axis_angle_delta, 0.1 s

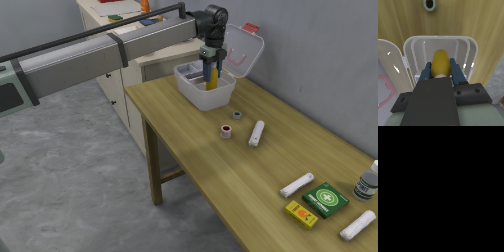R 658 732 123, 0 0 -100, -56 -83 0, 44. Camera 820 -204 608, -21 77 -61, 97 26 0

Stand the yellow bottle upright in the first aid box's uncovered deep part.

position: 0.0 0.0 -3.7; rotation: 0.65 -0.75 0.10 0.2; gripper: 4.0
